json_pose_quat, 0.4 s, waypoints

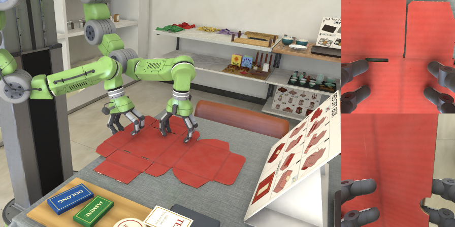R 386 11 5, 36 1 -93, -93 -1 -36, 45, tips 18 -30 131, 18 31 131, -18 31 131, -18 -30 131. L 544 92 16, 0 0 -100, 100 1 0, 70, tips 19 43 145, 18 -44 145, -18 -43 145, -18 42 145. Base. Camera 948 -790 551, -40 81 -42, 88 47 6
{"right": {"position": [0.386, 0.011, 0.005], "rotation": [0.133, -0.700, 0.690, -0.129], "gripper": 0.045, "thumb": [0.018, -0.030, 0.131], "index": [0.018, 0.031, 0.131], "middle": [-0.018, 0.031, 0.131], "ring": [-0.018, -0.030, 0.131]}, "left": {"position": [0.544, 0.092, 0.016], "rotation": [0.000, 0.702, 0.712, -0.002], "gripper": 0.070, "thumb": [0.019, 0.043, 0.145], "index": [0.018, -0.044, 0.145], "middle": [-0.018, -0.043, 0.145], "ring": [-0.018, 0.042, 0.145]}, "base": [0.000, 0.000, 0.000]}

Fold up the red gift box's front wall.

{"right": {"position": [0.402, 0.011, 0.032], "rotation": [0.074, -0.709, 0.698, -0.073], "gripper": 0.044, "index": [0.018, 0.029, 0.130], "middle": [-0.018, 0.029, 0.130]}, "left": {"position": [0.542, 0.093, 0.006], "rotation": [-0.002, 0.701, 0.713, -0.002], "gripper": 0.067, "index": [0.018, -0.040, 0.146], "middle": [-0.018, -0.040, 0.145], "ring": [-0.018, 0.049, 0.146]}}
